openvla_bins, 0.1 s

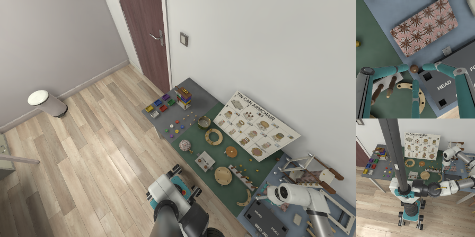R 518 478 790, 10 54 84, -30 82 -49, 37, tips 0 -25 199, 22 12 199, -21 12 199. Base. Camera 1773, -1 -45 -89

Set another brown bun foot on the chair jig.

128 131 134 128 128 128 53 128 128 128 128 128 128 128 128 128 128 128 128
